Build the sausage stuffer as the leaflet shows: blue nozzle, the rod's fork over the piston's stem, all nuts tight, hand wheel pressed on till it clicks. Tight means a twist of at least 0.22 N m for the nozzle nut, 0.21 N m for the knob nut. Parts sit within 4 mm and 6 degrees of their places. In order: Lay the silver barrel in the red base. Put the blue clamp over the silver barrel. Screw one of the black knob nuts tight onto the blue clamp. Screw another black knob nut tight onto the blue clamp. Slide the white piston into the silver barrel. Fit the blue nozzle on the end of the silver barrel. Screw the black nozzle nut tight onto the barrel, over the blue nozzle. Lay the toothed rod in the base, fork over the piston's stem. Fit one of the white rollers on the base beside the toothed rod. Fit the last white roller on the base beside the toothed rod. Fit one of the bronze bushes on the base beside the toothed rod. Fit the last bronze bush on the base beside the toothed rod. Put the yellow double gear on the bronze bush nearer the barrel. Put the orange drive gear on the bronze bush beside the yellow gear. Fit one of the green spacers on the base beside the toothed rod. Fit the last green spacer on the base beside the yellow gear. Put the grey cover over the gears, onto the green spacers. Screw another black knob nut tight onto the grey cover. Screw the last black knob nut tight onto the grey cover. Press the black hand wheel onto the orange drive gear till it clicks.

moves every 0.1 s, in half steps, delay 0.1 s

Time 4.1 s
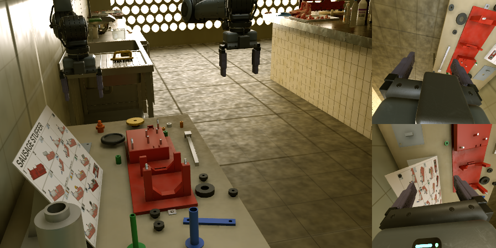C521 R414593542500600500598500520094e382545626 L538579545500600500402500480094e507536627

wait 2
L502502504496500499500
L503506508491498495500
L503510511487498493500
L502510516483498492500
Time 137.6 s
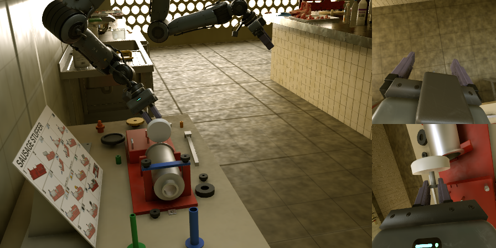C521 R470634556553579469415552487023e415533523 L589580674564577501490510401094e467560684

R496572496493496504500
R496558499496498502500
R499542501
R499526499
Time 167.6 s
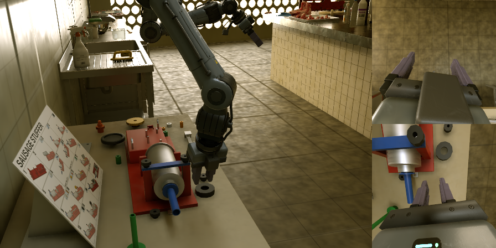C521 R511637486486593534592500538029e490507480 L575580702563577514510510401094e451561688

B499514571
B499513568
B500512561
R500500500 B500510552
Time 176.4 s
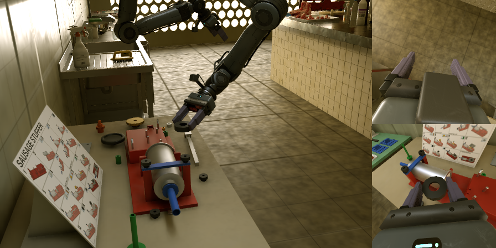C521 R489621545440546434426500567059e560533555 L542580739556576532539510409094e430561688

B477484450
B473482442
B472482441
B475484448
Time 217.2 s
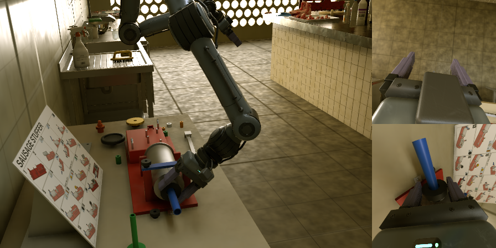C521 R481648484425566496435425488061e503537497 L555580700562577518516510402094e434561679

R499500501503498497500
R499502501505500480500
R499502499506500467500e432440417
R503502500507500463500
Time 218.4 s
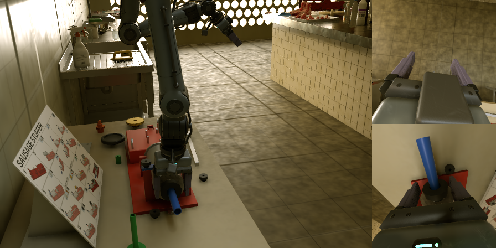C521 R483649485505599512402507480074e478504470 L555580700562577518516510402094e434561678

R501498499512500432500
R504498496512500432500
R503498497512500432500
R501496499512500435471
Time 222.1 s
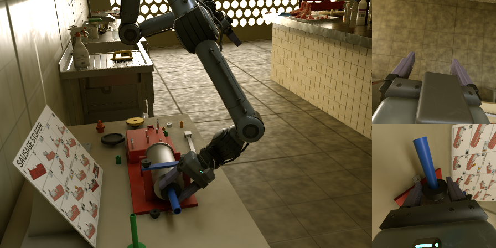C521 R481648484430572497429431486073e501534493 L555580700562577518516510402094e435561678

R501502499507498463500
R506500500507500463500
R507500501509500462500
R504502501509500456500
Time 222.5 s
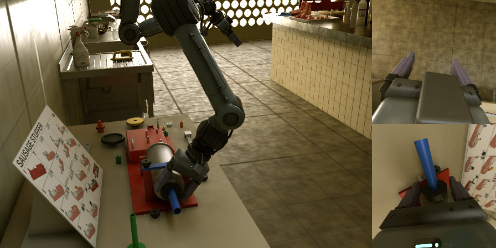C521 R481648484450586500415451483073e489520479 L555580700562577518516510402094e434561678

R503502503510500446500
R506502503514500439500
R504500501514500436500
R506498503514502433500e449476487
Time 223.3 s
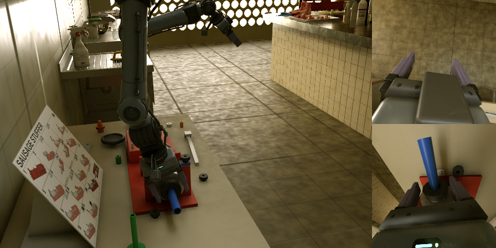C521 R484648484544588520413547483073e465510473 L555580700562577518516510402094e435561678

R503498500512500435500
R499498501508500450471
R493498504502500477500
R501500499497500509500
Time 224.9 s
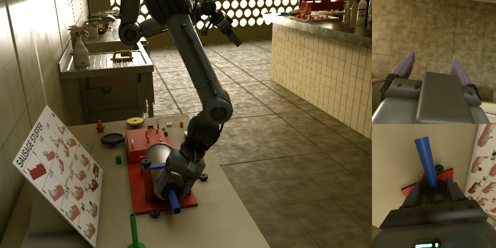C521 R481648484445583500418445483060e490521479 L555580700562577518516510402094e434561679

R497500500493500537500e553566561
R497500500493500537500
R499498501493500537513e569568593
R501498501495500523500
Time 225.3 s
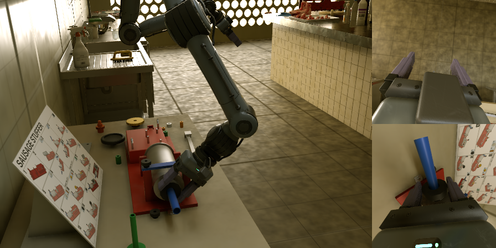C521 R480648484426567497434426487060e502536495 L555580700562577518516510402094e434561679

hold
R496502499502498489500
R499504499505498472500e442444421
R501502496505500463500
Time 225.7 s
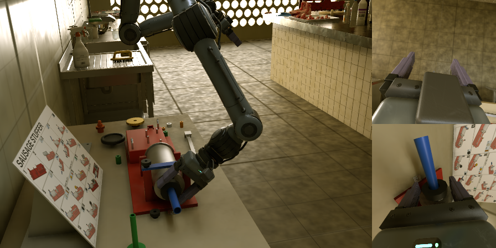C521 R480648484431572497429431485073e499532490 L555580700562577518516510402094e435561678

R506502500506502462500
R507500504509500462500
R504500501510500457500
R503502500510500449500
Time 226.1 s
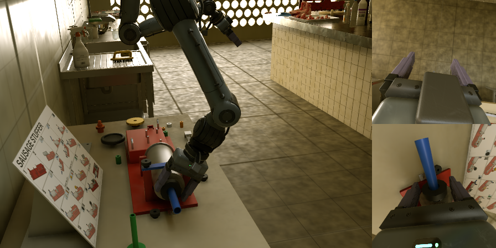C521 R481648484455589501412456482073e489516477 L555580700562577518516510402094e434561678

R504504501512500440500
R506502503515500437500
R506500503515502434500e454468484
R506498503514502433500e431498495
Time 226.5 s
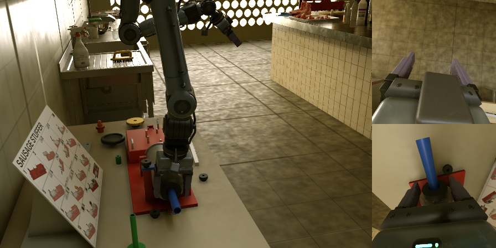C521 R483649485505599512402507481073e480504470 L555580700562577518516510402094e434561678

R503498503514500433500e404524509
R504498498512500432500
R503498494511500430500
R503498497512500432500
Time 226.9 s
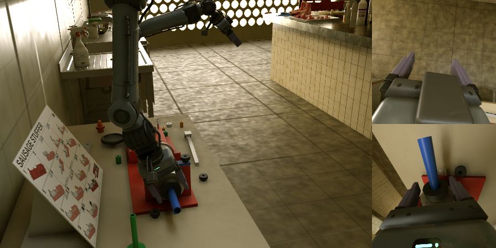C521 R484648484546586520415550483073e459513475 L555580700562577518516510402094e435561678

R499496501510500443471
R494498503503500470500
R499500501499500501500
R504502496494500533500
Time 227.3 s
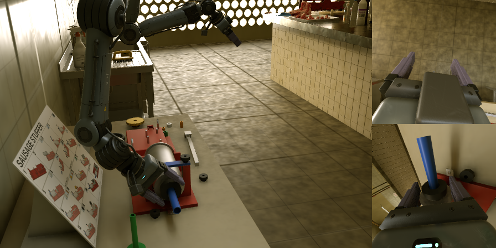C521 R484648485562575523426566486061e449523484 L555580700562577518516510402094e434561678

R499504499490500557500
R497504500488500565500
R496504502488500568500e616438461
R494504500488500568500
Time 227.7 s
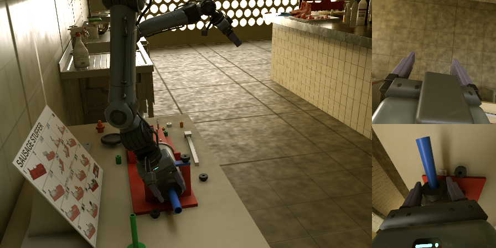C521 R483649485525596516406528481060e471507471 L555580700562577518516510402094e434561679

R493502499486500567500
R493502499486502564500
R493500499486502564500
R494500497486502564500
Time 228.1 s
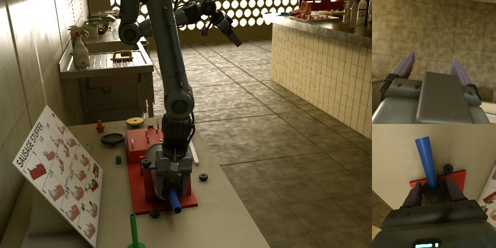C521 R482649484471595505406472481059e483508472 L555580700562577518516510402094e434561679

R496498499489502558500
R497498500490500546500
R497498500491500538500
R496498499493502537500e554568559
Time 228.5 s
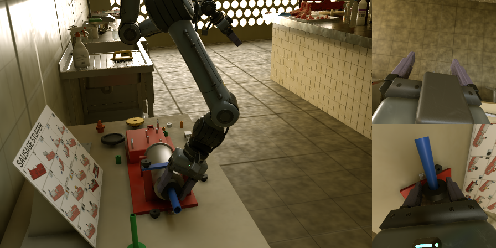C521 R481648484443582499419444484059e490524482 L555580700562577518516510402094e434561679

R497498500493500537500
R499498501493500537515e574568591
R501498501495500526500
hold
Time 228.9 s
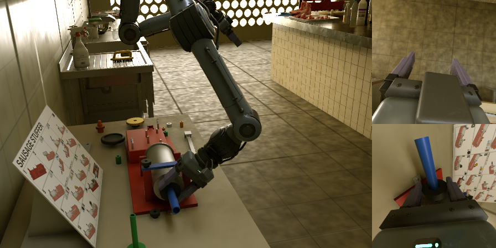C521 R481648484425565496435425487066e504537499 L555580700562577518516510402094e434561679

R496502499501498490500
R497502497503498473500
R501500496506500464500e435434414
R506502500509500462500
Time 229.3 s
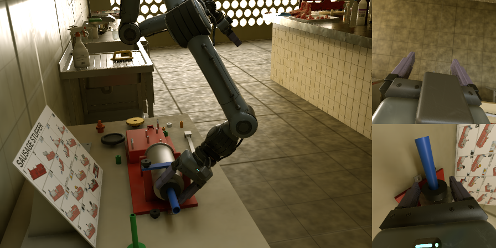C521 R481648484439579498422439484074e495529486 L555580700562577518516510402094e434561678

R506502503509500462500
R504500501509502459500
R504502501511502450500
R504502501511500442500
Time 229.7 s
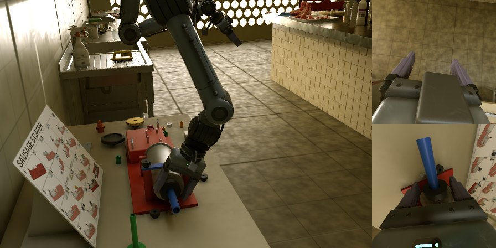C521 R482649484463593503408464482074e486513475 L555580700562577518516510402094e434561678

R504500504512500437500
R506500505515500434500
R506500503515500432500e439494495
R504498498513500430500
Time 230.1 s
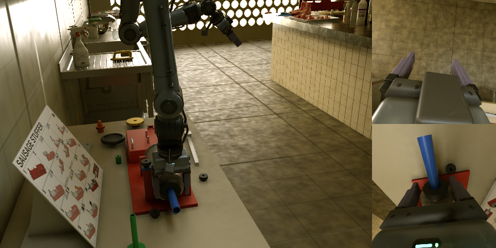C521 R483649485510599513403512480074e476505470 L555580700562577518516510402094e434561678

R503498497512502432500
R504498498512502432500
R504498498512500432500
R497496500510498443471
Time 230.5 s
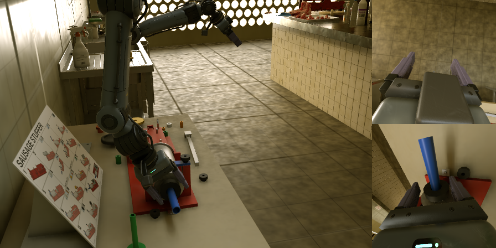C521 R484648484560577523424564485074e456518479 L555580700562577518516510402094e435561678

R494496503505498469500
hold
hold
hold
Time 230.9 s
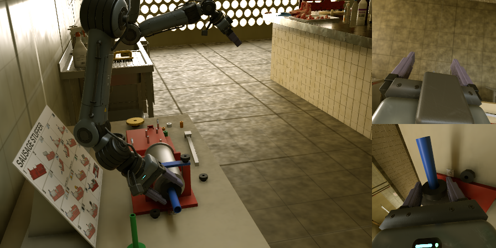C521 R484648485566571524430570486059e449525485 L555580700562577518516510402094e434561678

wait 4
R500500500
R499500507499500510500
R498502514499498521500
R496502519502496527500
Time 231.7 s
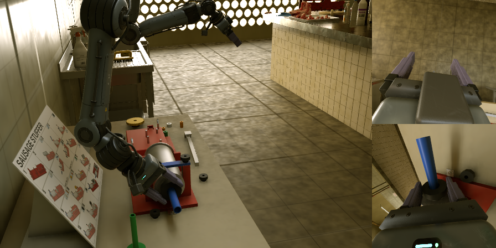C521 R484648485562575523426566485059e453521481 L555580700562577518516510402094e434561679

R494502524505494527500
R494502527506496517500
hold
hold
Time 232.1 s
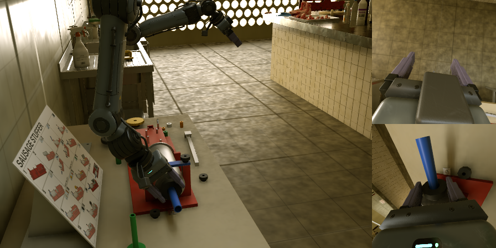C521 R484648485551583523418555483059e459515476 L555580699562577518516510402094e434561679

R495504526507498501500
R495504526507498504500
R495506526505498513500
R495506526502498521500
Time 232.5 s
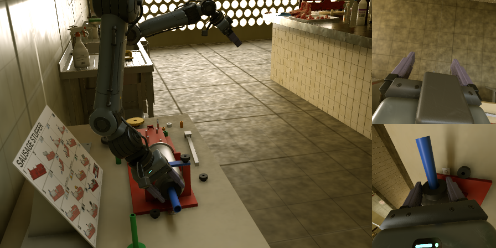C521 R483648485549584522417553483059e460514475 L555580699562577518516510402094e434561679

R495504526502498527500
R494504527502498527500
R492504526502498527500
R492506526502500527500
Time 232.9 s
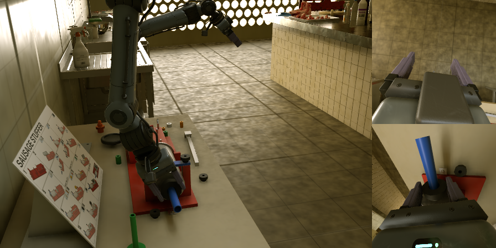C521 R483648485530593519408534481059e469508472 L555580699562577518516510402094e434561679

R492504526502500527500
R494504527502500527500
R494504527502500527500
R494504527502500527500
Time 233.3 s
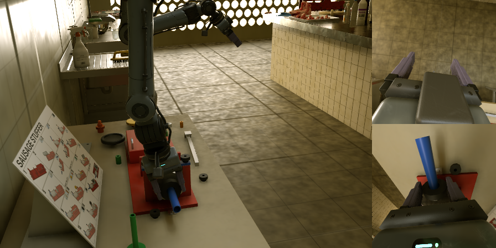C521 R482648485514598515403517481059e476504470 L555580699562577518516510402094e434561679

R494504527502500527500
R494504527502500527500
R494504527504500528500
R494504527504500528500
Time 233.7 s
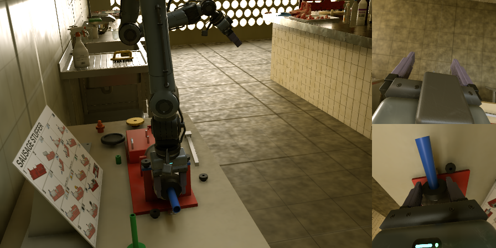C521 R482648485495599511402497481059e480504471 L555580699562577518516510402094e434561679

R494504527502500527500
R492504526501500528500
R491504524501500528500
R491504524501500528500
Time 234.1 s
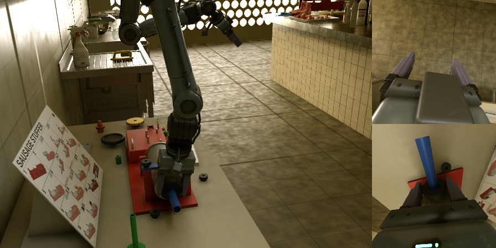C521 R482648485474596508405476481059e483508472 L555580700562577518516510402094e434561679

R491504524501502528500
R491504524499502530500
R491504524499502530500
R491504524499502530500
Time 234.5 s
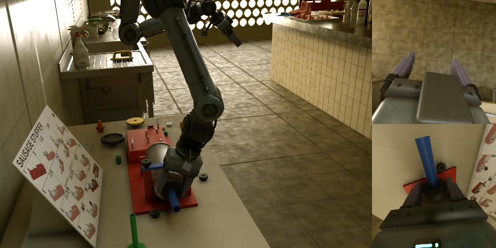C521 R481648485458591505410459482059e486516476 L555580700562577518516510402094e434561679

R491504524499502530500
R491504524499502530500
R491504524499502530500
R489504523498502528500
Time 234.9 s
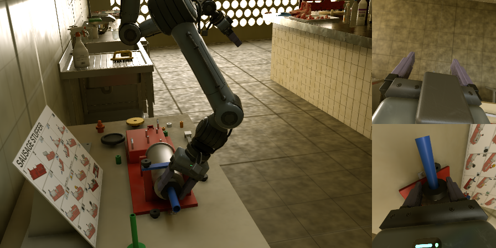C521 R481648485441581502420442484059e492527484 L555580700562577518516510402094e434561679

R491504524498502528500
R491504524499502527500
R492504526502502518500
R492504526502502510500
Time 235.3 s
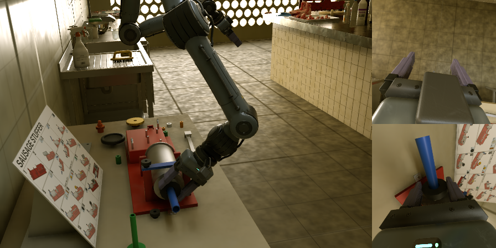C521 R481647485428569499432428487059e499535494 L556580700562577518516510402094e434561679

hold
hold
hold
Re509504508
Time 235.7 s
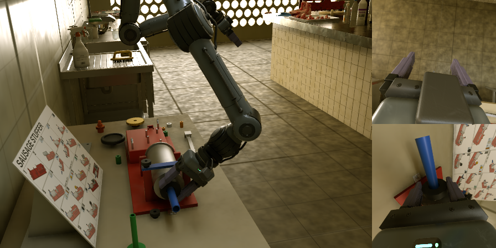C521 R481647485427568499432428487059e500536494 L555580699562577518516510402094e434561679

Re517498508
Re521496506
R495506526e523494508
Re523494508
